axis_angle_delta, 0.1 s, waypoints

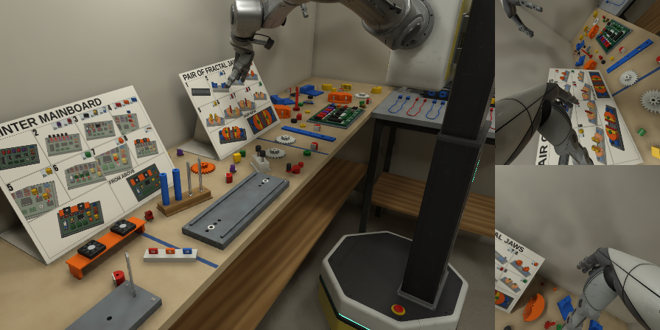R 561 -35 409, 0 0 -100, 100 0 0, 104, tips 9 -10 133, 25 112 135, 7 113 135, -11 113 131. L 495 391 245, 31 17 -93, -39 92 4, 104, tips 9 10 133, 25 -112 135, 6 -113 135, -11 -113 131. Base. Camera -223 1293 533, 54 -71 -45, -80 -60 0

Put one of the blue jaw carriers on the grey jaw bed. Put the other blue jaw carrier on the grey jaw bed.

right position: 0.0 0.0 -0.1; rotation: 0.77 -0.63 0.08 0.1
left position: -3.1 -2.6 -0.4; rotation: -0.49 0.70 0.52 21.5
